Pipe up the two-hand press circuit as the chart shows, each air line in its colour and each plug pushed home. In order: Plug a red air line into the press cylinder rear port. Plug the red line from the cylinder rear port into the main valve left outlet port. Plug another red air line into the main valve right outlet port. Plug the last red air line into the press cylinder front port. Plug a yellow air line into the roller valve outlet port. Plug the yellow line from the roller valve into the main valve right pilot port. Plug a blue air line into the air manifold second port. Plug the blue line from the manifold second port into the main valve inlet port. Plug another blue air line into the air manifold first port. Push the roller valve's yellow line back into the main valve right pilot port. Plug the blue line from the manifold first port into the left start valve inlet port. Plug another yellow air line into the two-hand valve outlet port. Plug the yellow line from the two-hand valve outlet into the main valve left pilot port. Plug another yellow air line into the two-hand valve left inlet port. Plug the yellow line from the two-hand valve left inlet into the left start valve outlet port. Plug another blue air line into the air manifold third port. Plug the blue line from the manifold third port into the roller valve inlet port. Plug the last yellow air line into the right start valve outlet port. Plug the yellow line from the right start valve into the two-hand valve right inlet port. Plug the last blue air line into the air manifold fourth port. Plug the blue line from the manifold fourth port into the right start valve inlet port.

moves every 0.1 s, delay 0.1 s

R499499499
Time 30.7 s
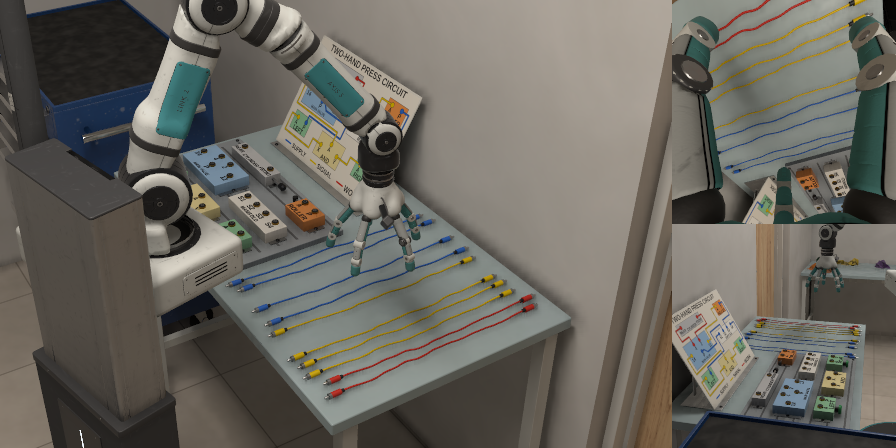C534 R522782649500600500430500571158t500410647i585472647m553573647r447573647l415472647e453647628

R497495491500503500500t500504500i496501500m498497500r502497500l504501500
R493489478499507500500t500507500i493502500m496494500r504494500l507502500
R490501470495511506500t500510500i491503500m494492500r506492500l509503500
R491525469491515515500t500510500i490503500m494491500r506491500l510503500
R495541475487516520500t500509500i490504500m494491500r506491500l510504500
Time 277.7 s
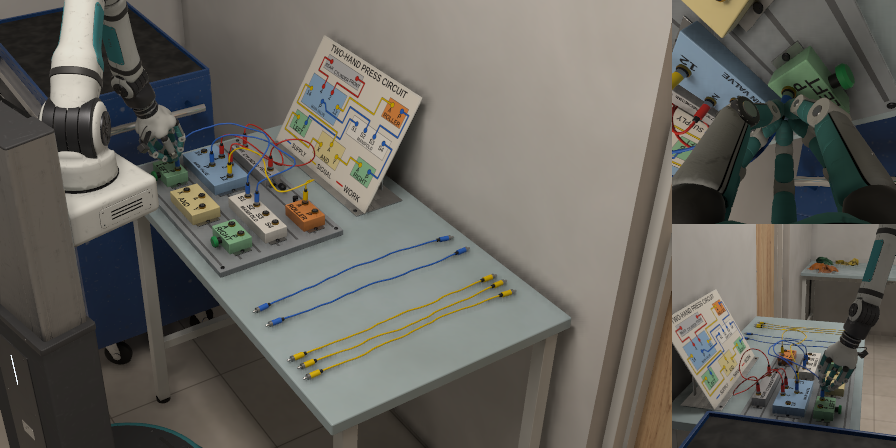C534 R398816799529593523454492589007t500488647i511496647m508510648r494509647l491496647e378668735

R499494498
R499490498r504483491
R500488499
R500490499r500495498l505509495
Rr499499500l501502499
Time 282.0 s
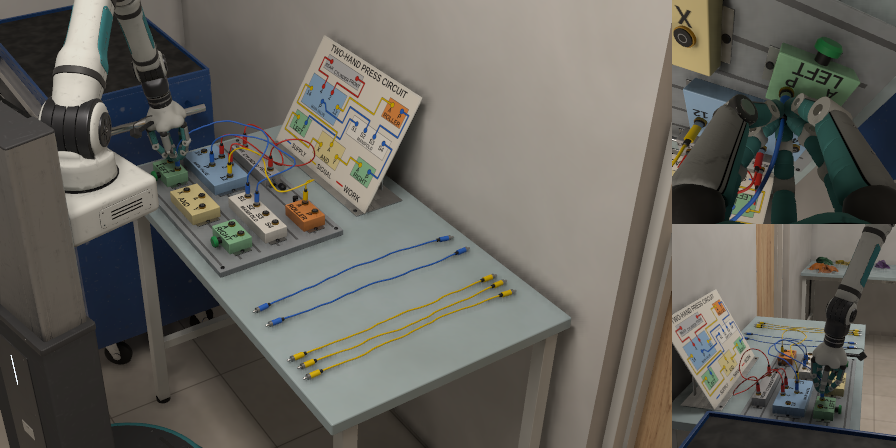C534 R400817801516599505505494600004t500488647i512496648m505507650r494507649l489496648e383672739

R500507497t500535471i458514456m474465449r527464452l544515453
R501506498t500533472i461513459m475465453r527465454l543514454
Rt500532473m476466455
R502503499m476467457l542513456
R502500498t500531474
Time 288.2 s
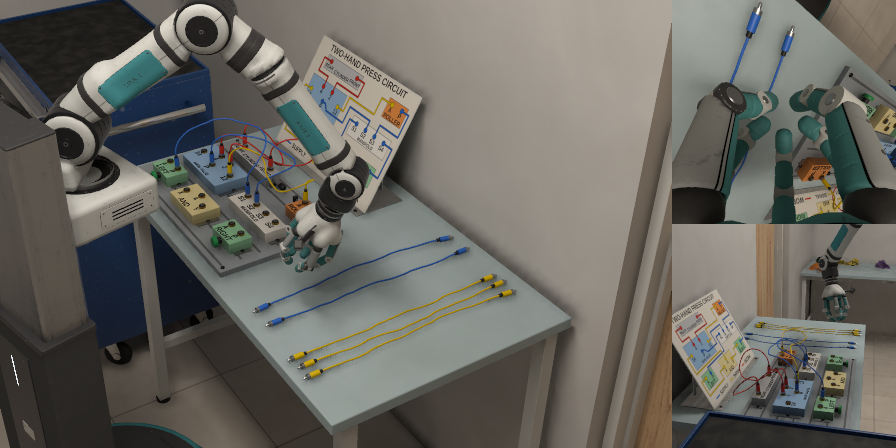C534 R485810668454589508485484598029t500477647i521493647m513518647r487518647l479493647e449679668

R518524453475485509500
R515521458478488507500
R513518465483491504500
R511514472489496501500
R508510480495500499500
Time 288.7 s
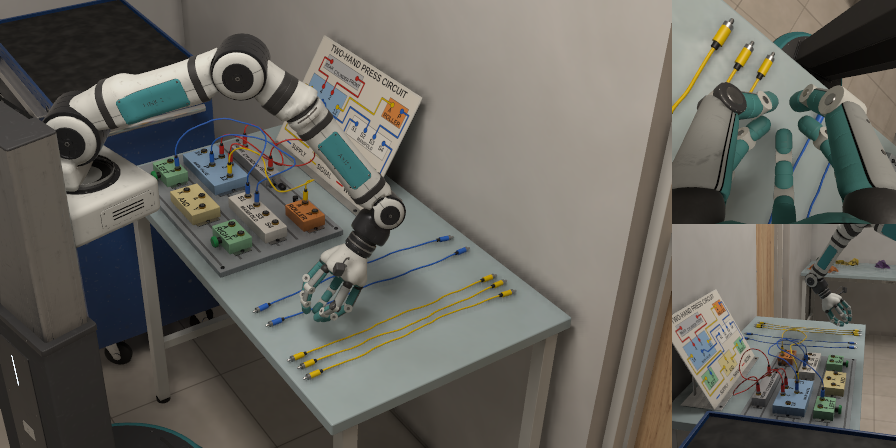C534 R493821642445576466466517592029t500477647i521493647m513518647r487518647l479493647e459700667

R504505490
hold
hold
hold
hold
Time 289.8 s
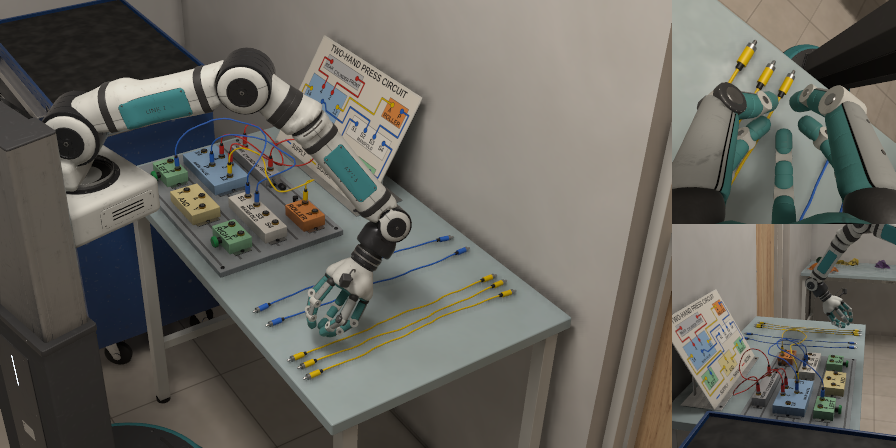C534 R495824639445575464467520592029t500477647i521493647m513518647r487518647l479493647e460701666

R487512494498497503500
R485515493497496503500
R485515493497496503500
R488513494
R491512495
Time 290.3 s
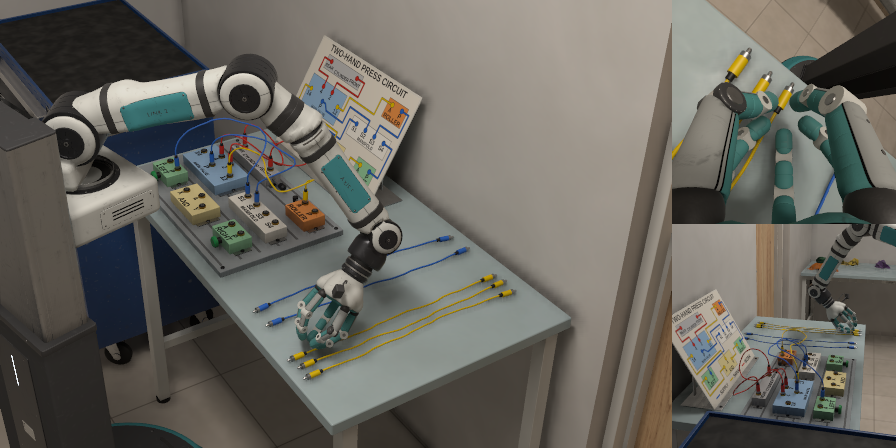C534 R488831635444571458460522589029t500477647i521493647m513518647r487518647l479493647e461706666

R494510497
R496507498
hold
Rl497500501
Rr496502501l496500501
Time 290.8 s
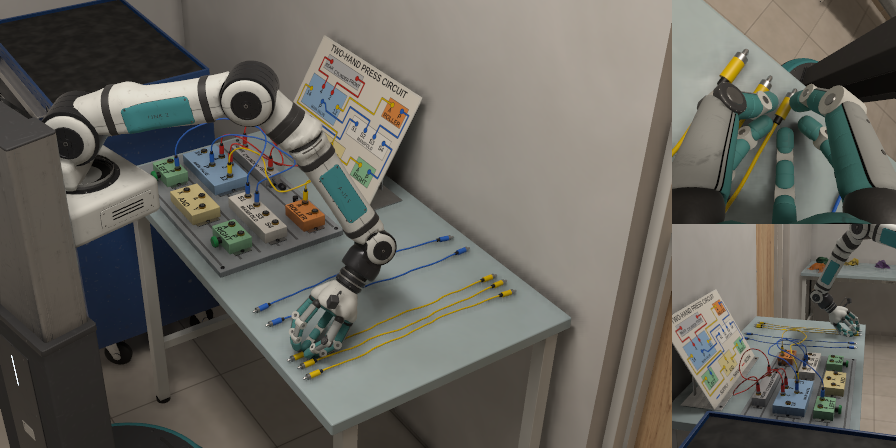C534 R487834634444571458460522589027t500477647i521493647m513518647r489517645l482493645e462708665

Rl495500502
Rt500502500i497501500m499499500r498500502l498500502
R498502500t500505500i494502499m497496500r501497501l502502501
R499503501t500508500i491503499m495493500r503494501l506503501
Rt500510500i494502500m493491500
R499502501t500505500i495501500m496496500
R500502501t500505500i496501500m496496500r501496501l503502501
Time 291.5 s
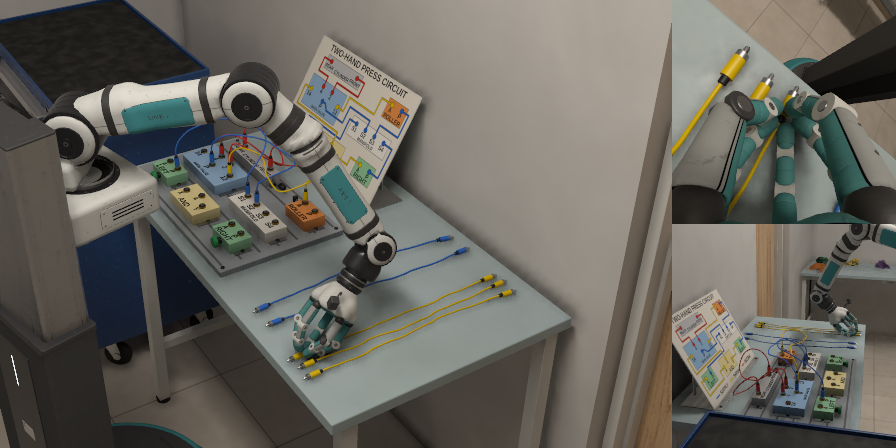C534 R487835634444571458460522589010t500487647i513496647m508511647r494511646l489495646e462709665

Rt500506496i491503495m494493494r503493496l507504496
R500502501i491503495r503492496
R500502501t500507497m494492495l507504496
hold
Rt500506498m494494496
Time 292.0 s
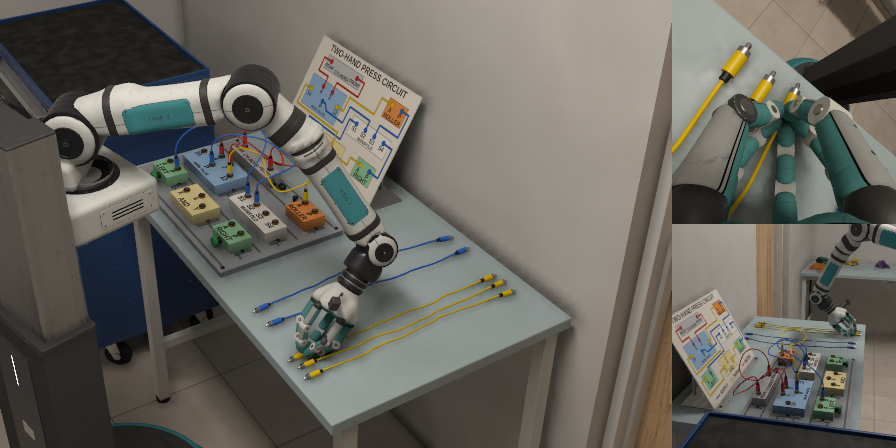C534 R487836635443571458460522589006t500488647i510496646m508508647r496509645l491495645e462710666

Rt500506497i493503497
hold
R499495500t500501500i501500501m499500500r497500501l498501501
R499487501t500506497i494502496m494494496r502494497l505504497
R500473500l507503496
R499464500t500502499i499500500m499499500r500497500l501501500
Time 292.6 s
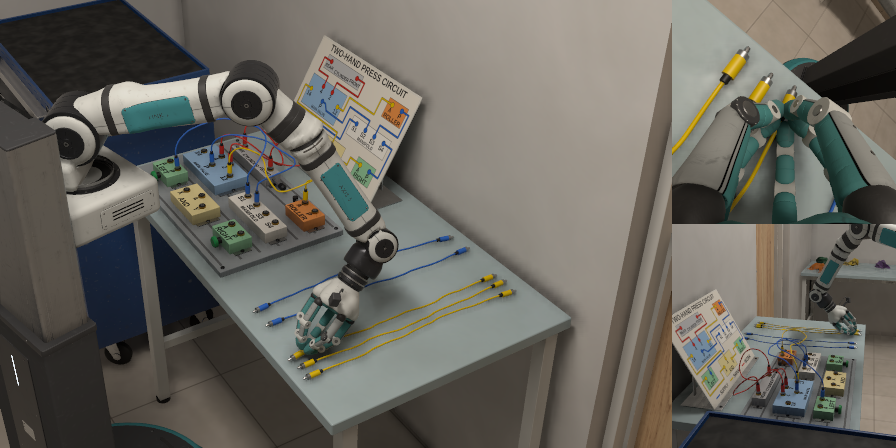C534 R488830635444571458460522589006t500489647i509497646m507509647r494510646l490496646e461705666

R498474500i500500501
Rm499499500
Rr500496499l502502499
Rt500502499r501495499
R499499500l503502499
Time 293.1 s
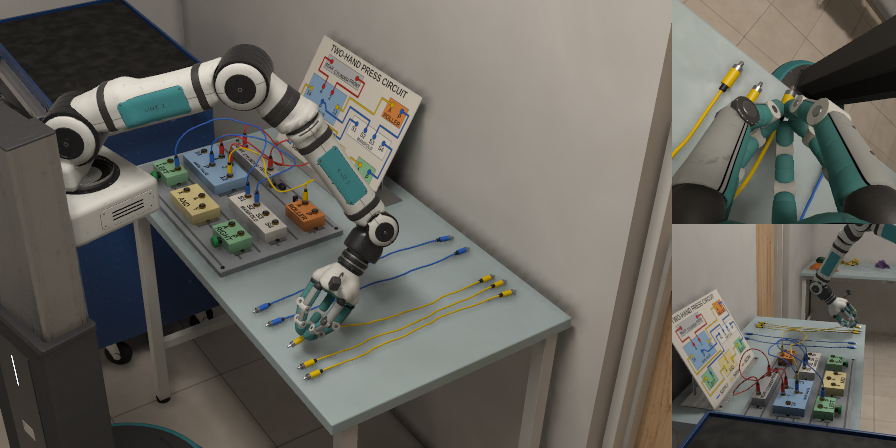C534 R487824635444571458460522589008t500488647i511496647m507510648r493510648l488496648e459700666

Rr501495498
Rl504503498
R502492503499500498500r501495497
R508476508498499495500l504504497
R515460513496500491500r501494497
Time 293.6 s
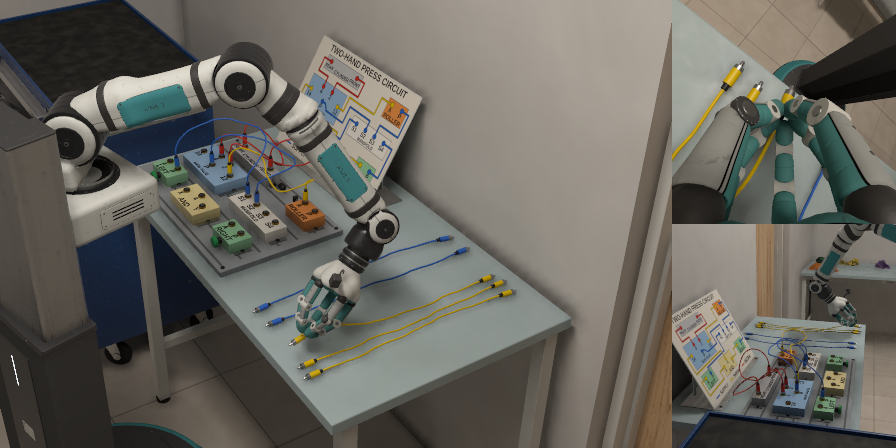C534 R489819636446572456461524589008t500488648i511496647m507510648r494510648l489496648e458696667

R519450516494502486500l505504497
R521445518493503482500
R522442519493505480500r501493497
R522442520494506479500l505505497
R522442519495507478500r501493496
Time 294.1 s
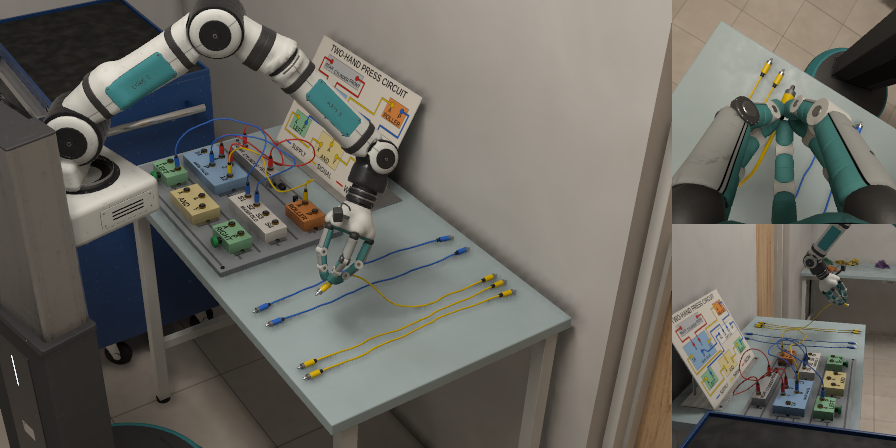C534 R502790646469581450479546586008t500488648i511496647m508510648r494510647l489496647e444673675

R522442519496508477500l506505496
R522442519497509476500r501493496
R521443518498510476500r501492496l506505496
R522443518499510475500r501492496
R520443521500510475500l506506496
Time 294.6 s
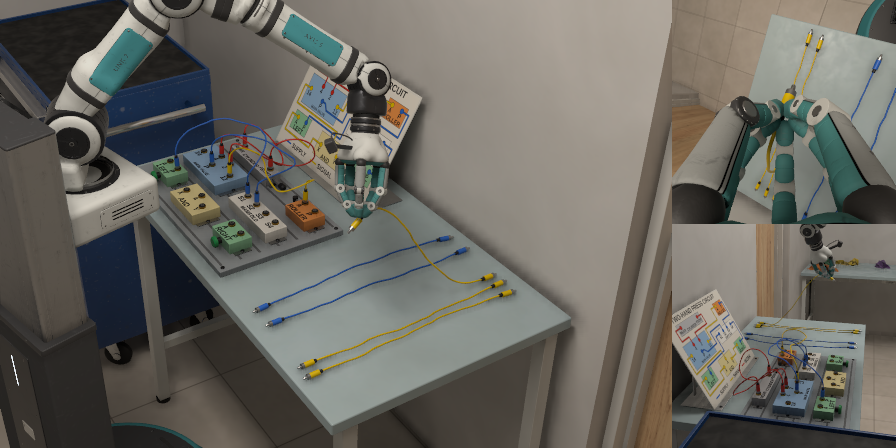C534 R516758657499585448518551584008t500488647i511496647m508510648r494510647l490496647e427658678

R514445526502510475500
R502454534503508478500r501491496
R484469544503505483500
R470484550504503486500
R462494551504502488500
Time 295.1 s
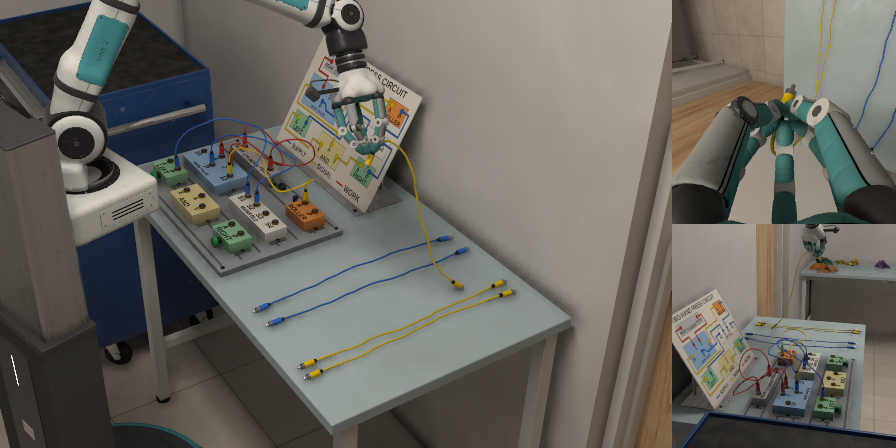C534 R514738678525583451545535582008t500488647i511496647m508510648r494509647l490496647e408648682

R459498550505501489500r501491496l506507495
R459499549506500490500
R459500549508500490500r501490496l507507495
R459500549509500490500
R459500549510499491500r500490496
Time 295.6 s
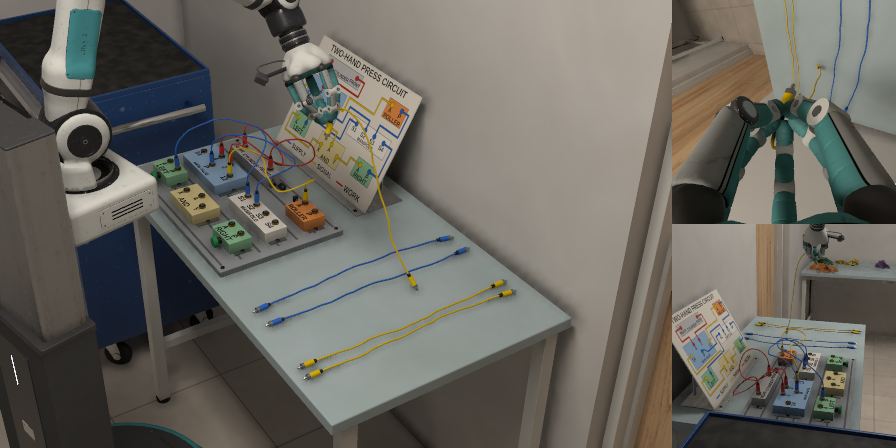C534 R492737707543581460551514585007t500488647i511496647m508510648r494509647l490496647e389643681

R459500549511498491500
R460500549512498492500l507508495
R460500549513497493500
R460503548513497494500r500490495
R459508547512497495500l508508495
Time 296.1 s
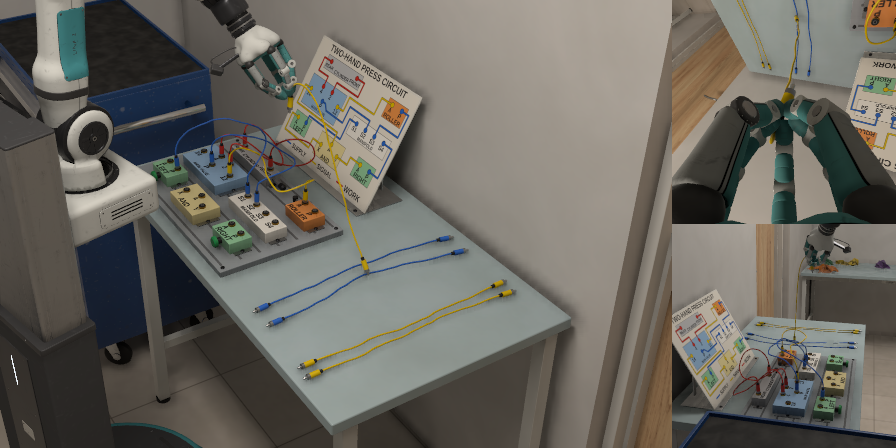C534 R470738735557580480548487587007t500488647i511496647m508510648r494509647l490496647e379641676

R459517542510498498500l508509495
R460529535508499501500
R461540527505500502500
R463547521502500503500
R464550518501501503500l508509494
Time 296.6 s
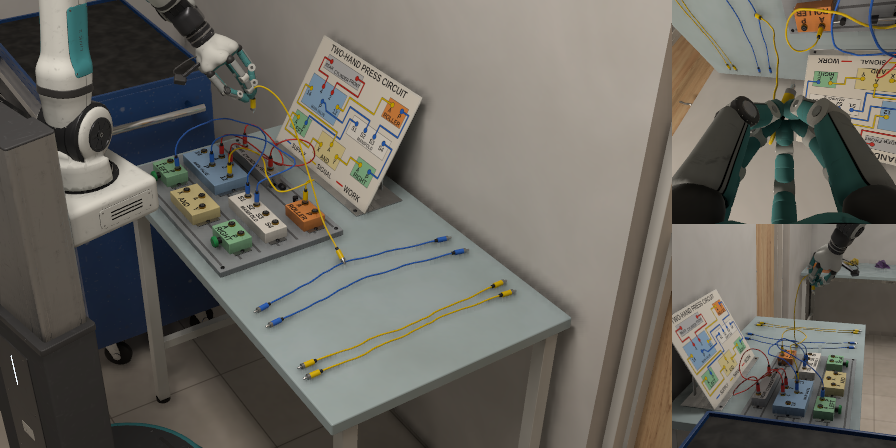C534 R448755754558581490547476585007t500488647i511496647m508510648r494509647l490496647e381642685

R464551517500501503500
R465551516499501503500
R466551515r500489495
R467552515499501502500
R469554514499501502500
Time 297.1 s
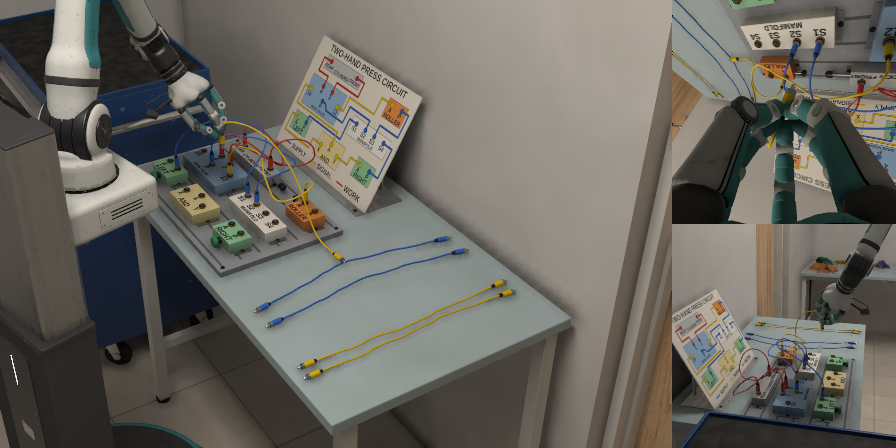C534 R429784763555582487550480584007t500488647i511496647m508510648r494509647l490496647e383651711

R473552512499501501500
R477547510499501501500
R482539507r499489494
R486531505499499501500r499488494l508509493
R490521503498498501500
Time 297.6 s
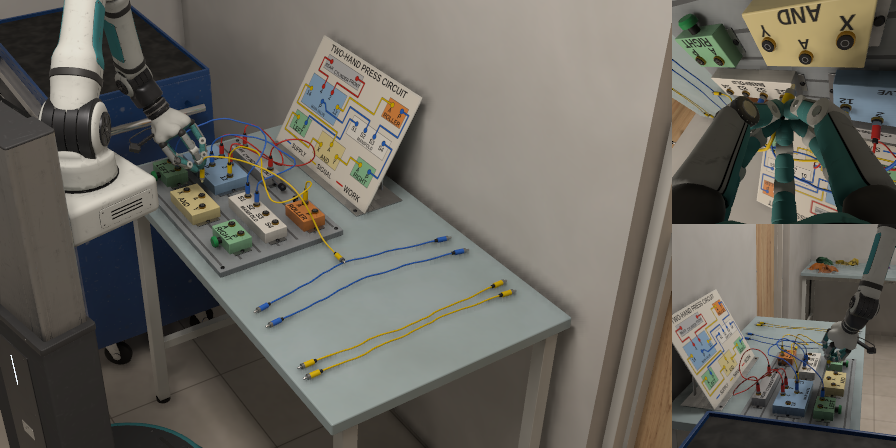C534 R417808769554582484551483584007t500488647i511496647m508510648r494509647l490497647e380666733

R496509501
R499501499r499488495
Rl508510494
hold
hold
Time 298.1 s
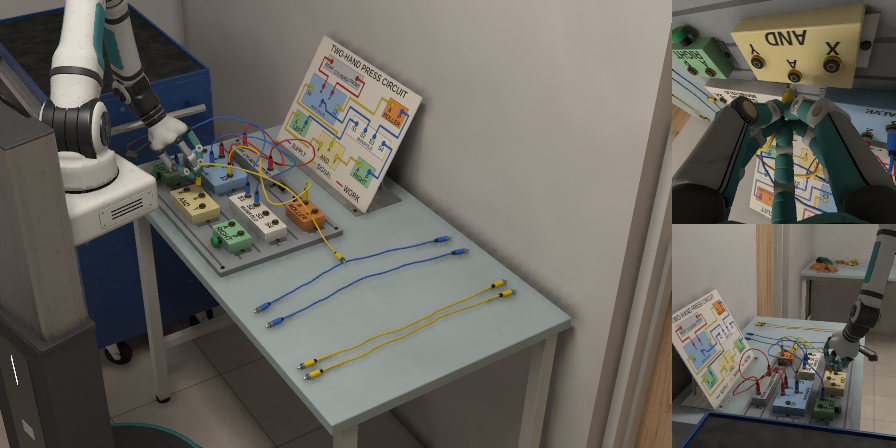C534 R415811770554582484550484585007t500488647i511496647m508510648r494509647l490496647e379668735

Rl509510494
R501499497
hold
R501499498
Rr499487494l509510493
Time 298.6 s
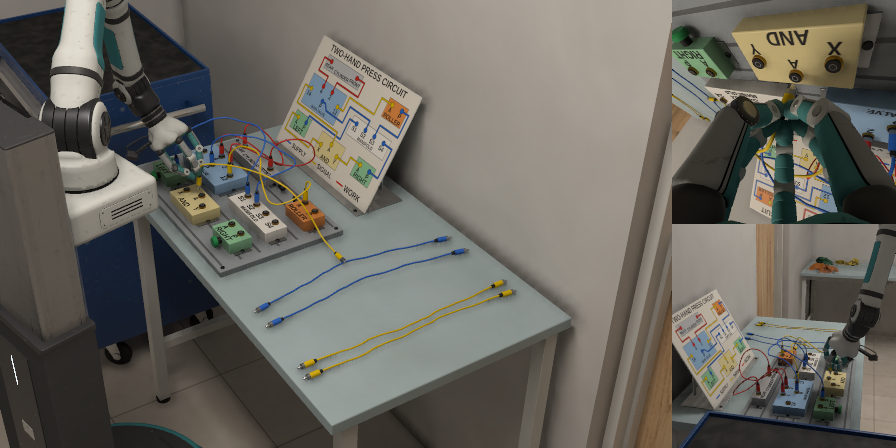C534 R416811769554583484550484585007t500488647i511496647m508510648r494509647l490497647e380667735

hold
hold
hold
hold
hold
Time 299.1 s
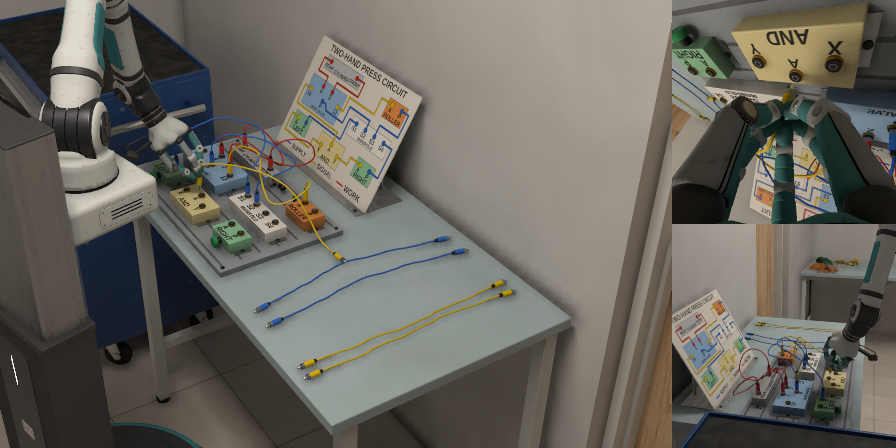C534 R416811769554583484550484585007t500488647i511496647m508510648r494509647l490497647e380667735

Rr499486494
R500500498501500499500
R499504496502499496500
R499508495503498495500
R502508498
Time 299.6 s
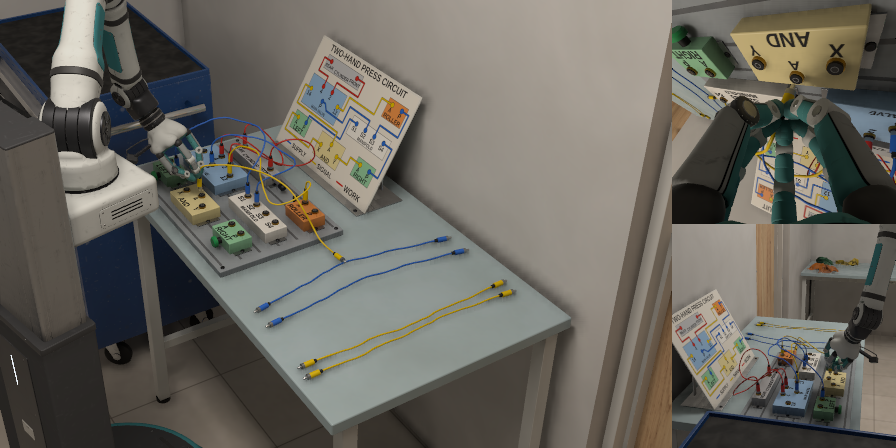C534 R416813768558580486548480585007t500488647i511496647m508510648r494509647l490496647e378669737

R505506499501500499500
R503505499l509511492
R499504499
Rl510511492
hold
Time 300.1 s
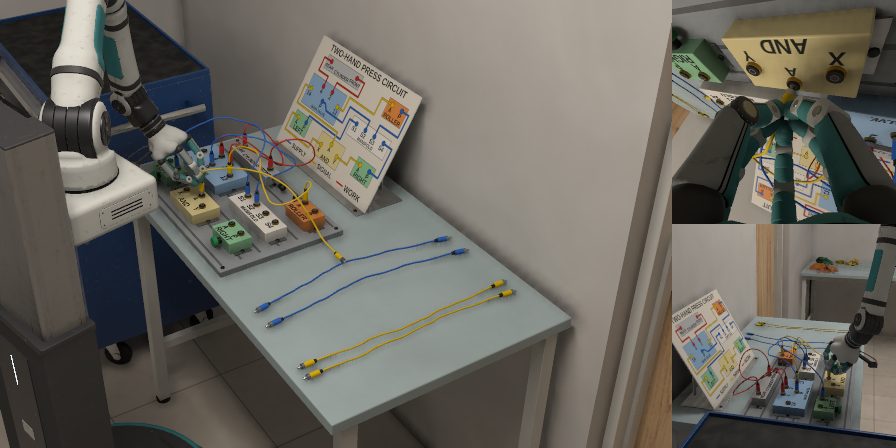C534 R417815769559580487548478585007t500488647i511496647m508510648r494509647l489496647e378671738

hold
R501500498502500507500
R501500498503500514500
R502499498504500517500
R502500498504500517500l511512492
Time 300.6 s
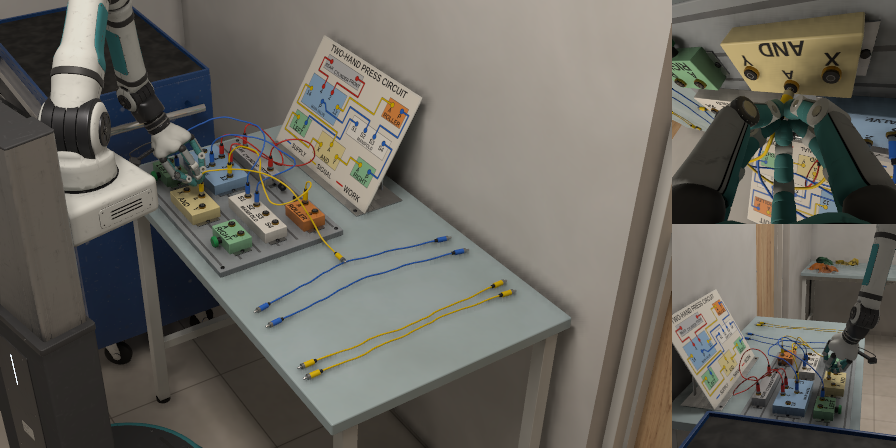C534 R417815769546588490551483584007t500488647i511496647m508510648r494509647l489496647e383666734

R501503498502500511500r500486493
R500506498
R499508499l512512492
R499510498
R500509498r500485493
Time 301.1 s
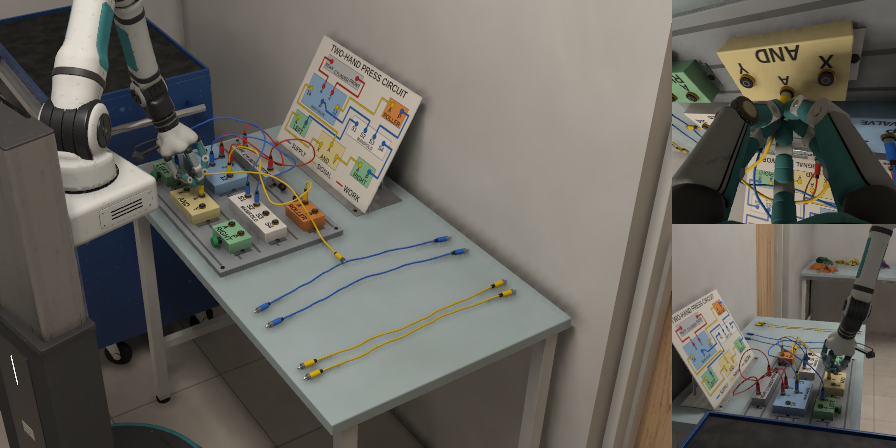C534 R417816769538592492553486584008t500488647i511496647m507510648r494509647l490497647e386666733

R500509498
R500509498
R500508498
R501504498r501484493l512512491
R501500498l513512491
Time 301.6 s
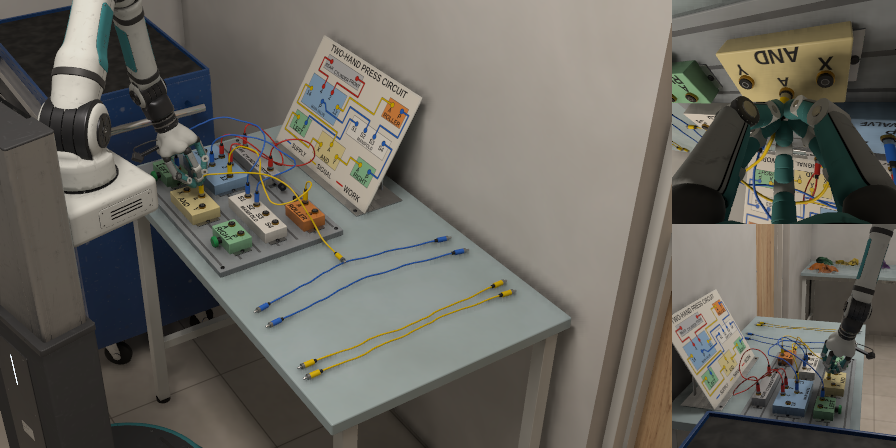C534 R416816769538592492552486584008t500488647i511496647m507510648r493509647l489497647e386666733

R501498498
R501496498
Rl512512491
hold
Rr500484492
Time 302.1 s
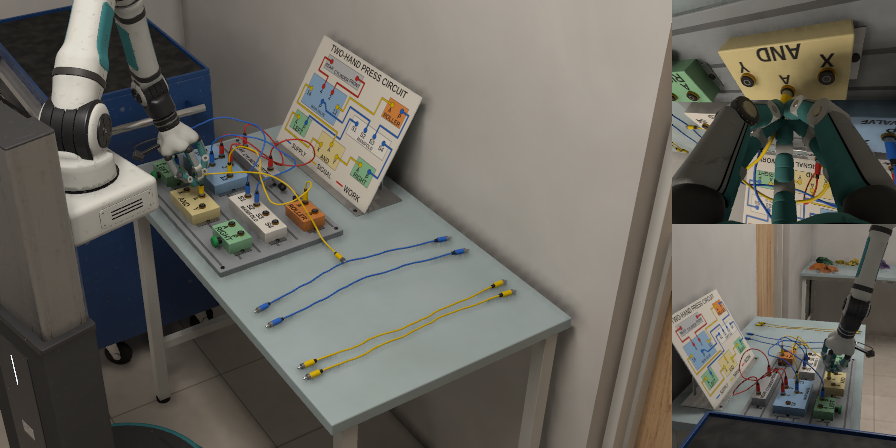C534 R417816769537593492553487584007t500488647i511496647m508510648r494508647l491497647e386665732

hold
Rt500500499i500500499m499500499r499486492l510511491
R499499499t500497499i504499499m501503498r496489492l506510491
R499501499t500494499i507498499m503505498r493493492l501509491
Rt500491500i510497500m505508499r490497493l496507492
Rr490498494l495506493
Rt500495500r490499497l495505496
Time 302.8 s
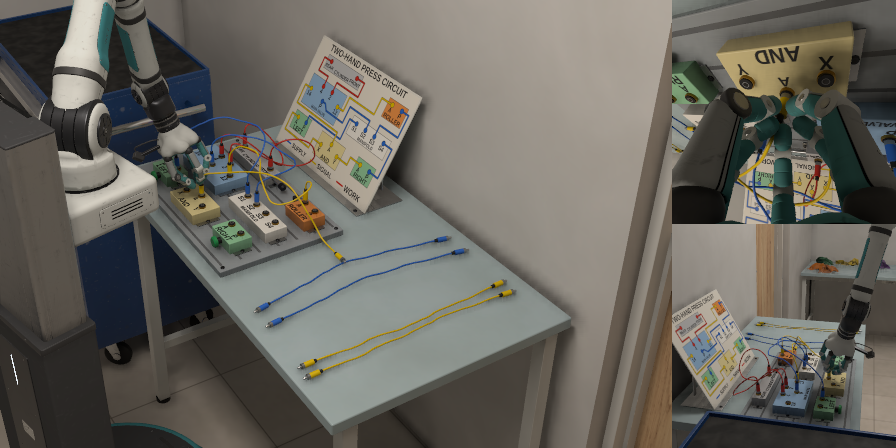C534 R417817769537593492553487584021t500479647i519494646m512516646r489510642l485497643e386666732

Rr492501499l496505497
R499496499r493501501l497504499
R497497499r495502502l497503501
R496498499r496502503l498501502
R497499499r498502504l498500503
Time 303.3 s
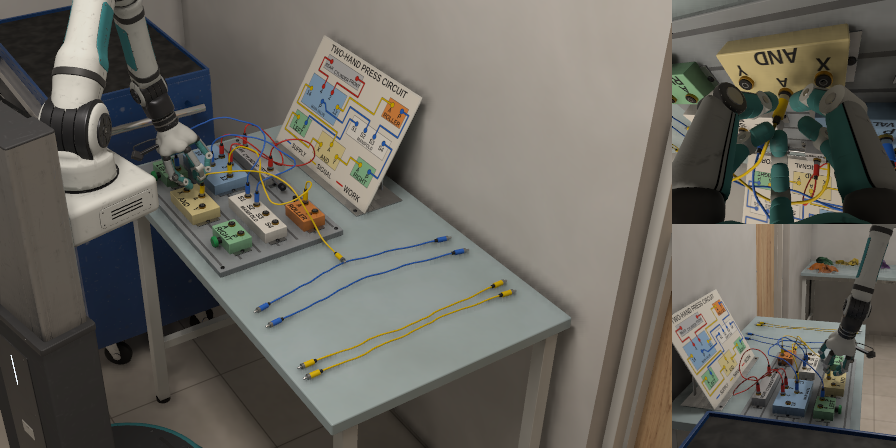C534 R415816769537593492553487584029t500478647i521493647m513518647r483514643l479499642e386665732

Rr499503503l499499503
R499500499r501503503l500496503
Rr502503502l500495502
Rr504502501
hold
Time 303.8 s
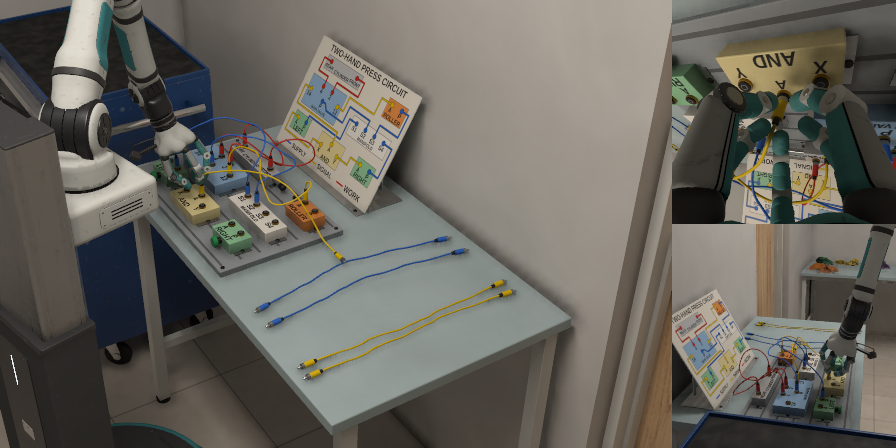C534 R415816769537593492553487584030t500477647i521493647m513518647r484518647l478494646e385665732

R501489498502500500500
R501473498505500499500
R502457497505495498500r501500500
R503446496502487497500
R511445493498481496500
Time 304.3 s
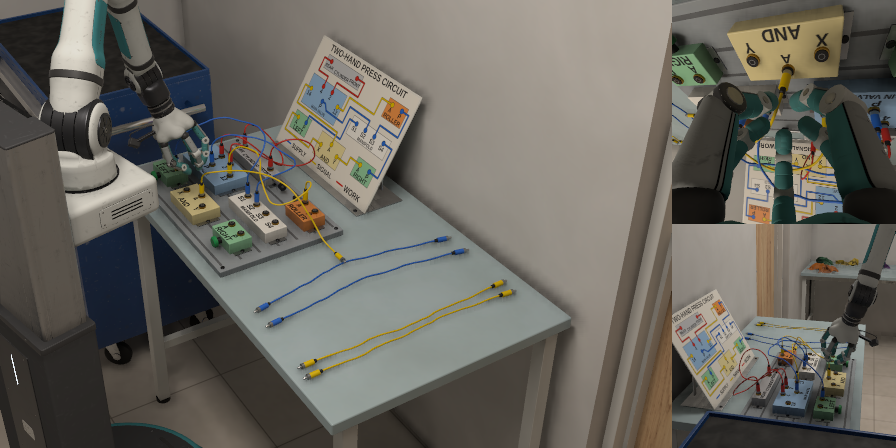C534 R416799769540592501544481588029t500477647i521493647m513518647r487519647l478494646e383654717

R523451488493478495500
R537464482487477494500
R548480478481478495500
R553492476477479497500
R554498476476479498500
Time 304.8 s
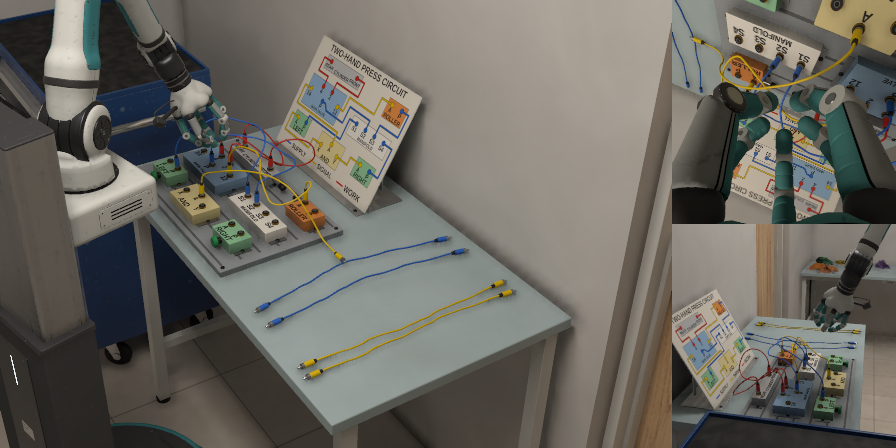C534 R437783759546588495502505600029t500477647i521493647m513518647r487519647l478494646e387647702

R554500476475478500500
R552501476474478502500
R551502476474478504500
R551503477474478506500
R551503477475479508500
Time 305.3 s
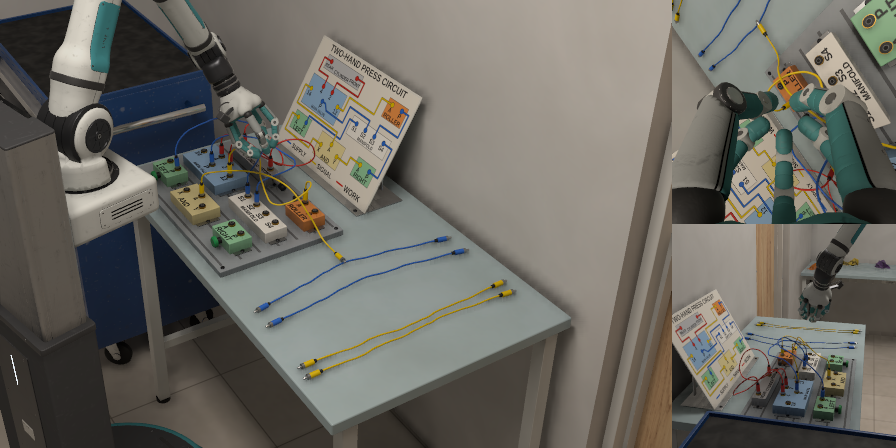C534 R465783746547584473460547579029t500477647i521493647m513518647r487519647l478494646e400652708

R552503477475479509500
R551507476476479511500
R549513477476480513500
R542523481477480515500
R530535486478480517500
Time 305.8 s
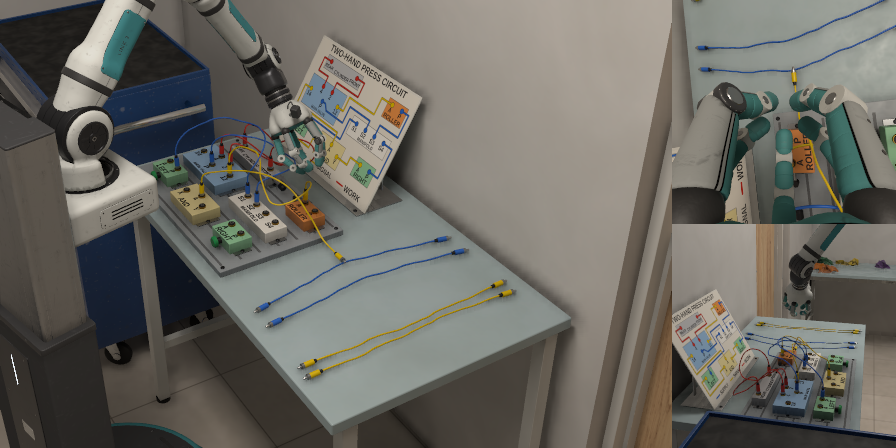C534 R492789734542578454424558530029t500477647i521493647m513518647r487519647l478494646e418664714

R518543491479480518500
R509548496480479518500
R505548498482480518500
R503545498484482516500
R502540498489487512500
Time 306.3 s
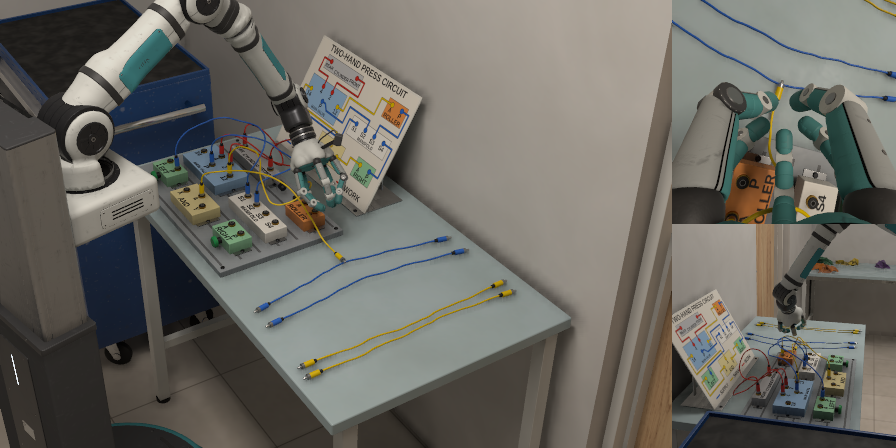C534 R498814731535572440406530481029t500477647i521493647m513518647r487519647l478494646e432687726

R501533498494494507500
R501521498497498503500
R501509498
R500501499
hold
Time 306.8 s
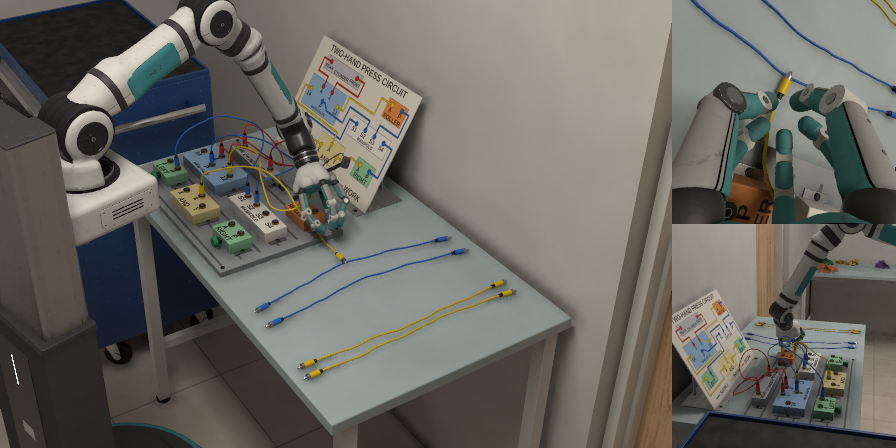C534 R498824731533570437406522474029t500477647i521493647m513518647r487519647l478494646e435696729

hold
hold
hold
hold
R502506492501496500500
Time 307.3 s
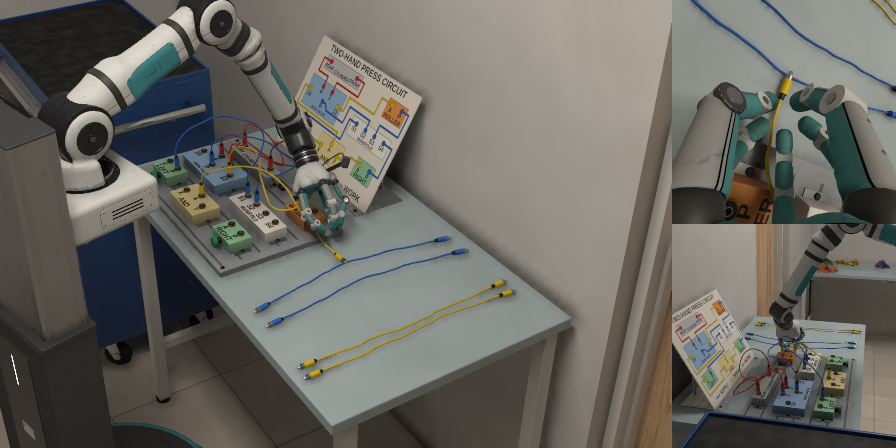C534 R498824731534571438406522474029t500477647i521493647m513518647r487518647l478494646e435696729

R505512484501492500500
R506514480500492500500
R505514482500492500500
R505514486
R504512490
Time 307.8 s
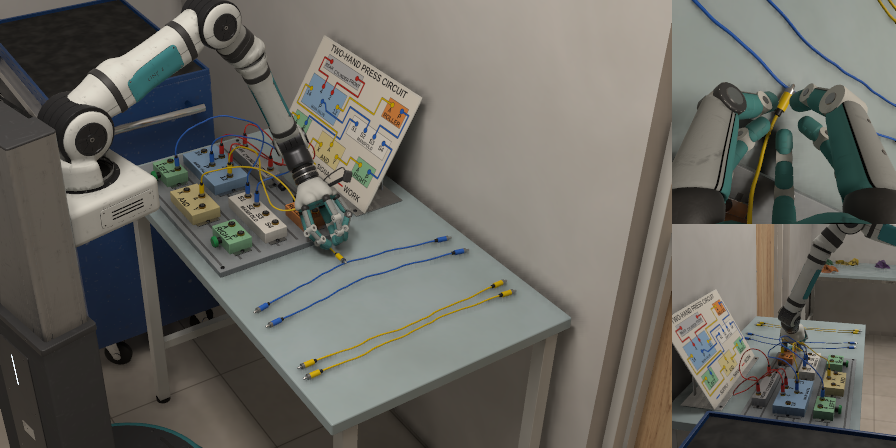C534 R501832722541571443410522462029t500477647i521493647m513518647r487518647l478494646e439698726

R503510495
R501506497
R500505497l498500501
R500504498499499500500r499500500l497501502
Rl496501502
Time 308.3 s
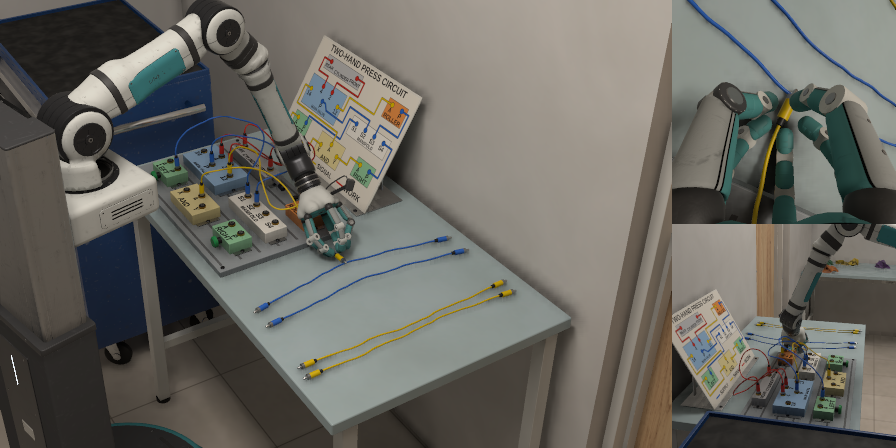C534 R503834721542572444410522462028t500477647i521493647m513518647r489517646l482492646e440699725

Rr497501501l495502502
Rl494502501
R498502498t500503500i497501500m499498500r499499501l500503501
R498503498t500506500i494502500m496495500r501496501l505504500
R497504498t500509500i491503500m495492500r503493501l508505500
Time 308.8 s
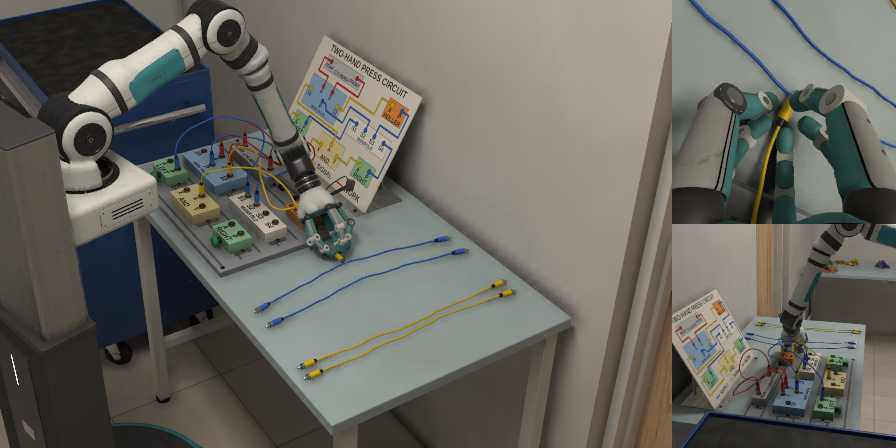C534 R503835721542572444410522462023t500480647i519494647m512517647r491515645l484493646e440699726

Rt500508500i494502500m494491500r503493501l503503500
R498502499i494502500m497495500r500497501l503503501
R498502499i497501499m498498499r499499500l501502500
R498502500t500506497i490503495m494493495r503493496l508505496
R498503500t500507497
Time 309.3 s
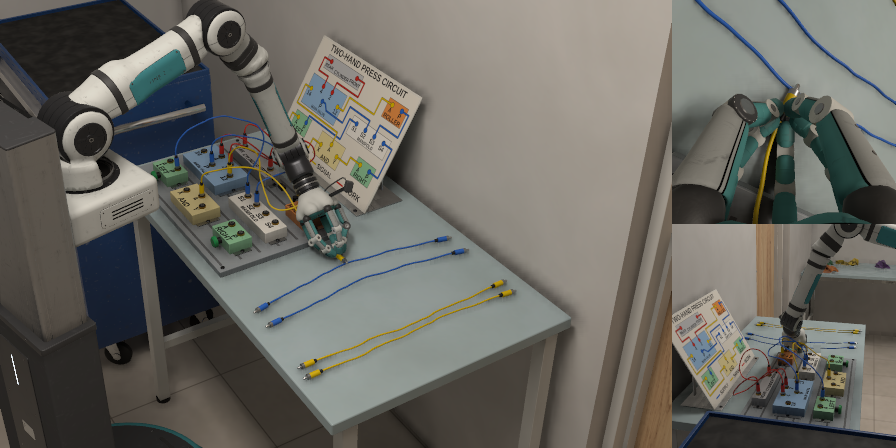C534 R502836722542571444410522461009t500487647i512496646m508510647r495510646l490495646e440700726

Rt500506497
R498502499r502494497
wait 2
R498500499
R498494499
R498484499
R499469499t500505497
